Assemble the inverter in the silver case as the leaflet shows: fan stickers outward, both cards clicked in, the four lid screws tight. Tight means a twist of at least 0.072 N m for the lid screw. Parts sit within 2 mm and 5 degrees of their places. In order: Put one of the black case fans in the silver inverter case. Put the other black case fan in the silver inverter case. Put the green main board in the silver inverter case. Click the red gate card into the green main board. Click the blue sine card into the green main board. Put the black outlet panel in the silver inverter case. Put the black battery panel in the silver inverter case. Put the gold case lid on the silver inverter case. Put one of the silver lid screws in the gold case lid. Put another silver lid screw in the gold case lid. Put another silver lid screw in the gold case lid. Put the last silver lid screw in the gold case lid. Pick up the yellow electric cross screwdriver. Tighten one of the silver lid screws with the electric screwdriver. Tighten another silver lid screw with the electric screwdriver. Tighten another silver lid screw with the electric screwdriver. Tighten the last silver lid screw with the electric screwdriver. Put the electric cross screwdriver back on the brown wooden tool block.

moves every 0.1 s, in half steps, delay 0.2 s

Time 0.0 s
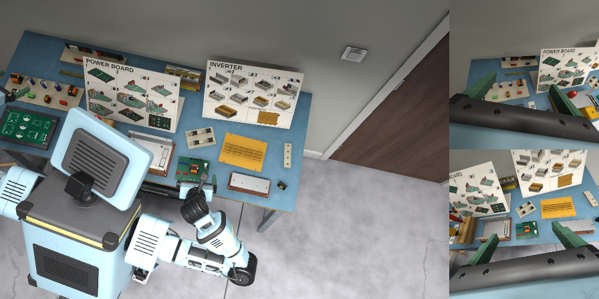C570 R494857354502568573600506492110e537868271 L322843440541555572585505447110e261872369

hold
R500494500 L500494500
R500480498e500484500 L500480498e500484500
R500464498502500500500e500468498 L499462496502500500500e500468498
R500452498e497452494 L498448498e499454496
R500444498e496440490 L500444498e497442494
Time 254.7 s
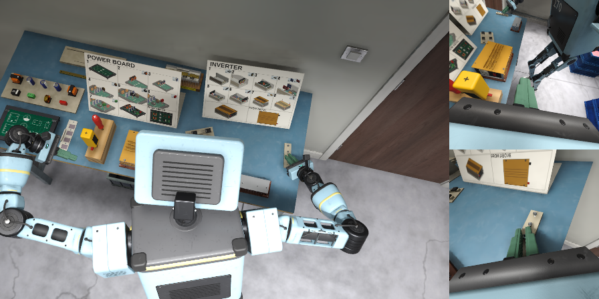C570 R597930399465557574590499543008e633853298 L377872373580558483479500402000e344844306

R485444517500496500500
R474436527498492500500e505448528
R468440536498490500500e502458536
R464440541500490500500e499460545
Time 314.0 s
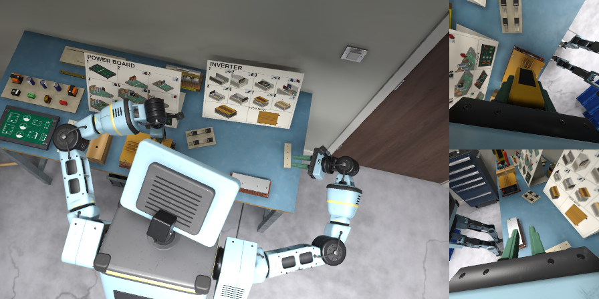C570 R589872374423557527533500594021e611855286 L456868394498600501497501400042e382829375

L487530445
L493518471
hold
hold
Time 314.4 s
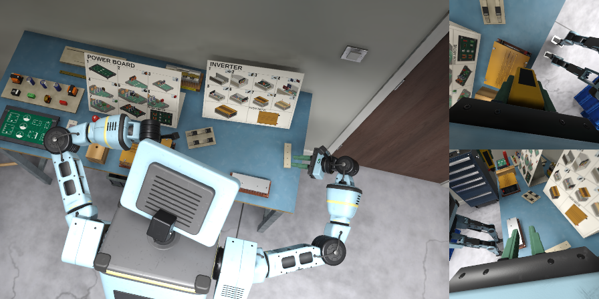C570 R589872374423557527533500594021e611855286 L452875379498600501497501400042e377831374

hold
hold
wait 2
L500506500
L498512500
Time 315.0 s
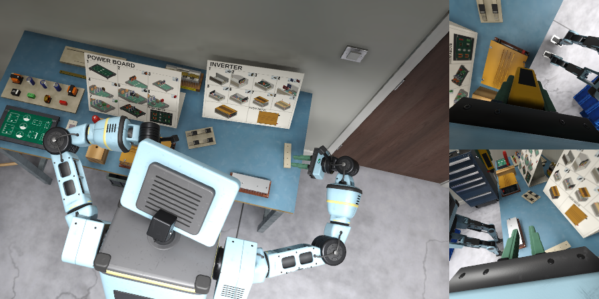C570 R589872374423557527533500594021e611855286 L452875379498600500497500400042e377831374

L498512498
L500508498
L500508500
L500508500
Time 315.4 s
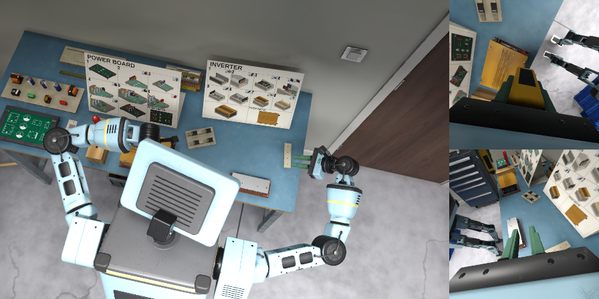C570 R589872374423557527533500594021e611855286 L452878379498600500497500400042e377833374

L500506500
L500508500
hold
hold
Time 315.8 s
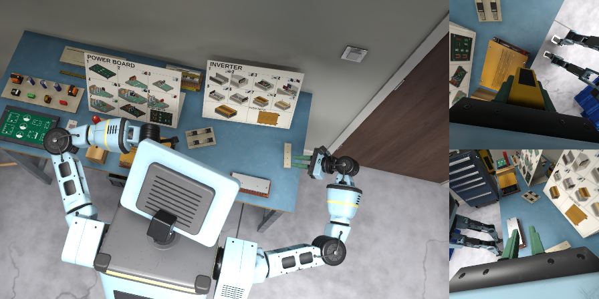C570 R589872374423557527533500594021e611855286 L452879379498600501497500400042e377833374

L500508500498500500500
hold
L500512498
L500514498
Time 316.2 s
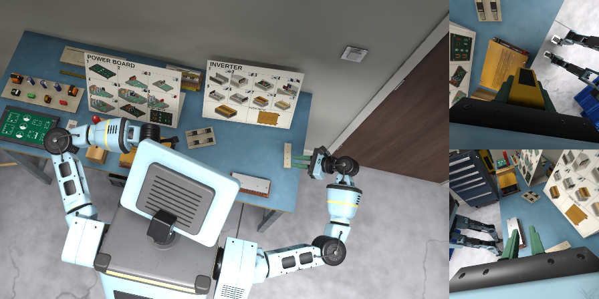C570 R589872374423557527533500594021e611855286 L452879379498600500498500400042e377833374

hold
hold
hold
hold
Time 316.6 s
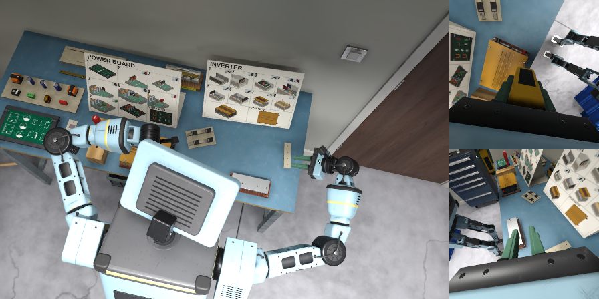C570 R589872374423557527533500594021e611855286 L452879379498600501498501400042e377833374

L500514500
hold
hold
hold
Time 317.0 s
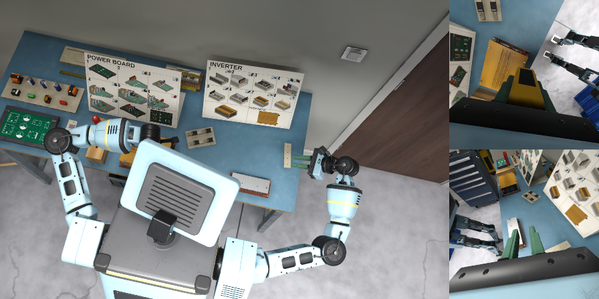C570 R589872374423557527533500594021e611855286 L452879379498600500498500400042e377833374

L498514498
hold
hold
L500514500
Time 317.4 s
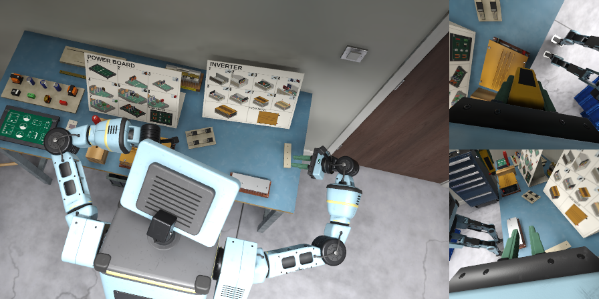C570 R589872374423557527533500594021e611855286 L452879379498600501498501400042e377834374

hold
hold
hold
L500514498
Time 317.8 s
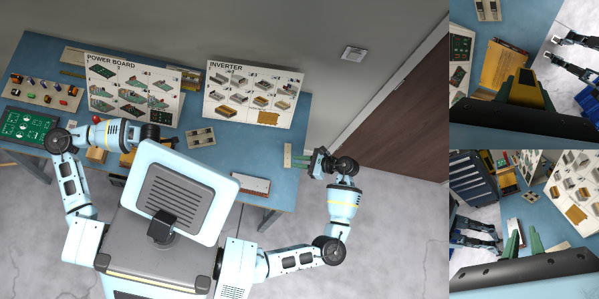C570 R589872374423557527533500594021e611855286 L452880379498600500498500400042e377834374

hold
hold
L500514500
hold
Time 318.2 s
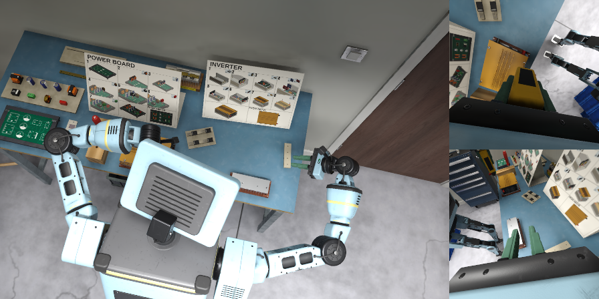C570 R589872374423557527533500594021e611855286 L452880379498600501498501400042e377834374

hold
hold
hold
hold
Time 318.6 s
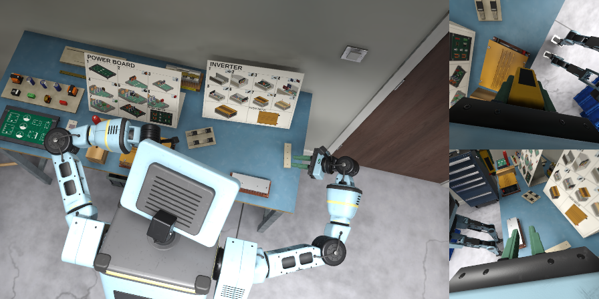C570 R589872374423557527533500594021e611855286 L452880379498600500498500400042e377834374

hold
hold
hold
hold
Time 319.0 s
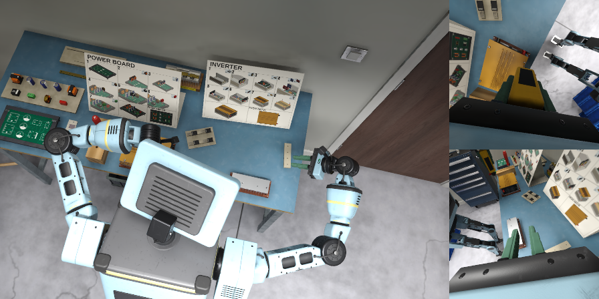C570 R589872374423557527533500594021e611855286 L452880379498600500500500400042e377834374

L500506498
L500500498
L500498498498500500500
L500498498500494500500
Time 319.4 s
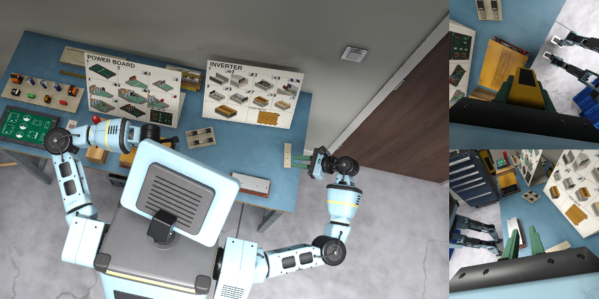C570 R589872374423557527533500594021e611855286 L452880379498600500500500400042e377834374

L500496498500492500500
L500492500498490500500
L500486500
L500484500
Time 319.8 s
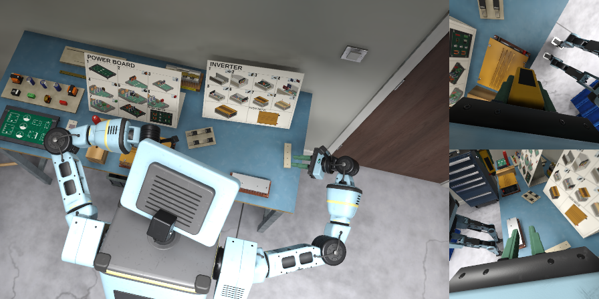C570 R589872374423557527533500594021e611855286 L452879379498600500505500400042e377833374

L500488500
hold
hold
hold
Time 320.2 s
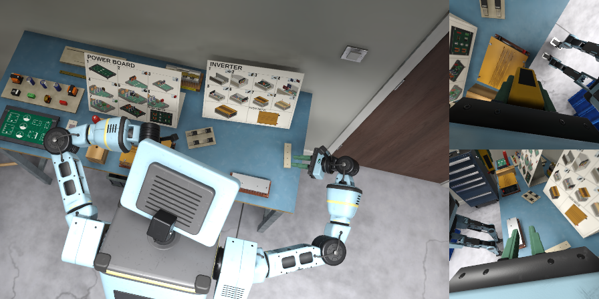C570 R589872374423557527533500594021e611855286 L452877379498600500506500400042e377832374

L485484521
L469470544
L458460562
L453462569
L452472573
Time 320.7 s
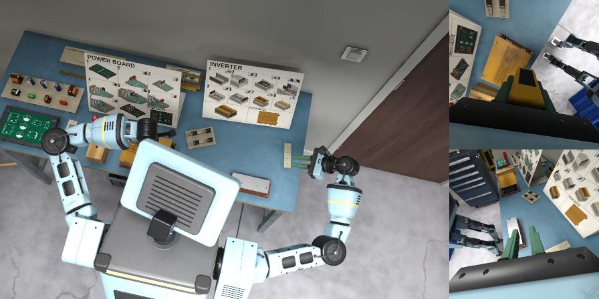C570 R589872374423557527533500594021e611855286 L448873385498600499506499400042e373831372

L450484575
L446498578502498500500e482498491
L448510576
L452520573
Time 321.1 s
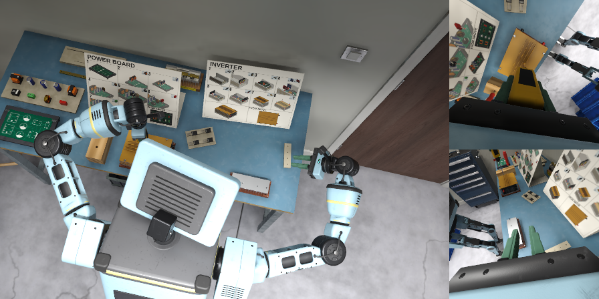C570 R589872374423557527534500594021e611855286 L437868402498600499506499400042e369831370

L453528569
L463528555
L472522539
L487510518
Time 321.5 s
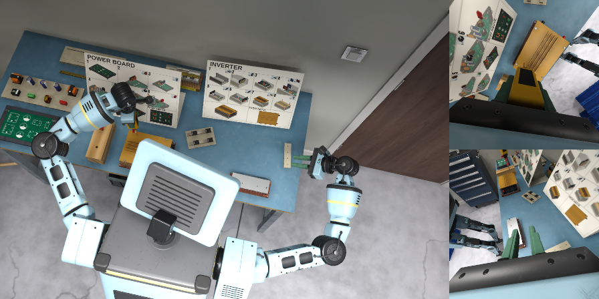C570 R589872374423557527534500594021e611855286 L426873417498600499507499400042e367834370

hold
L502498500
hold
hold
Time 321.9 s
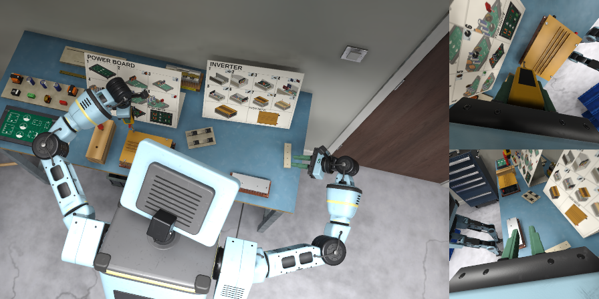C570 R589872374423557527533500594021e611855286 L423875421498600500507500400042e367834370

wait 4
L500496500
hold
hold
hold
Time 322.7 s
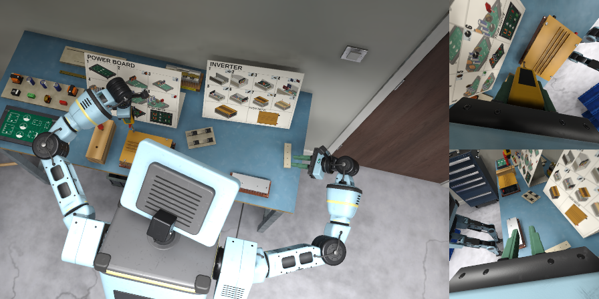C570 R589872374423557527533500594021e611855286 L423875421498600500507500400042e367834370

L500506498
L497514496
L498514498
L500510500
L500508500
